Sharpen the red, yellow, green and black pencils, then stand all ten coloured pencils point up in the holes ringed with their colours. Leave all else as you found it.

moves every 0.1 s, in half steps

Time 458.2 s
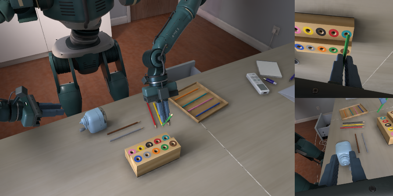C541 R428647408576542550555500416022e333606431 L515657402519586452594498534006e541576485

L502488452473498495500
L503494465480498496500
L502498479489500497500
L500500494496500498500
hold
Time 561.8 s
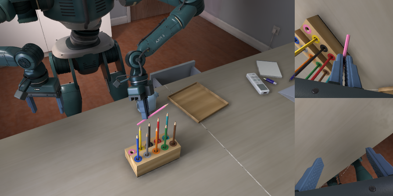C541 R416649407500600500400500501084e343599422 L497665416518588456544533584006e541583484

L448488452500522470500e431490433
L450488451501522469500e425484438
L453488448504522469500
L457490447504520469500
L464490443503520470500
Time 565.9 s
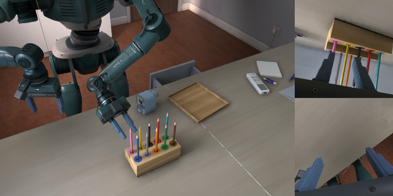C541 R416649407500600500400500501084e342599422 L486667400556550435576500565036e511597465

L565468565
L572472564e575464535
L576476560e570462539
L578480556
L580486555e581490565
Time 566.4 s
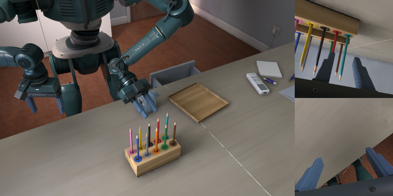C541 R416649407500600500400500501084e342599422 L506659417556550434576500565036e532588475

L574490549e573508571
L561494537e559510565
L543496526e536506546
L523500514
hold
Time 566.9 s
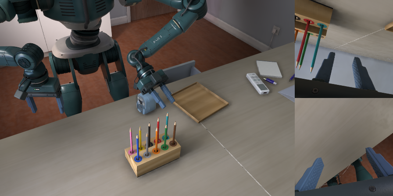C541 R416649407500600500400500501084e342599422 L520657426557550434576500565036e545589490

hold
hold
L500500500
hold
hold
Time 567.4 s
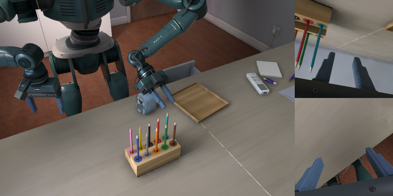C541 R416649407500600500400500501084e343599422 L520657426557550434576500565036e545589490

hold
hold
hold
hold
hold
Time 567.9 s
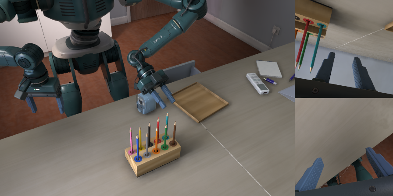C541 R416649407500600500400500501084e343599422 L520657426557550435576500565036e545589490

done
